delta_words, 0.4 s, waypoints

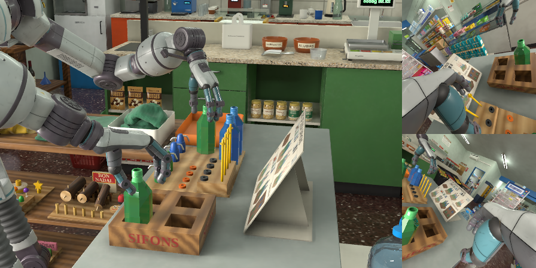R -128 488 1119, 29 95 12, 87 -32 37, 49, tips 22 23 153, 30 93 154, 6 93 154. L 11 478 1660, 0 100 0, -57 0 82, 87, tips 22 -4 153, 34 -111 155, 9 -111 155. Camera 743, 0 32 95, 100 -1 0

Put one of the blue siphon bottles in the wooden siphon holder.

R right 0 open 1t500500500i500500500m500500500 L right 71 down 7 away 139 tipaway 1 open 1t499500500i500500500m500500500
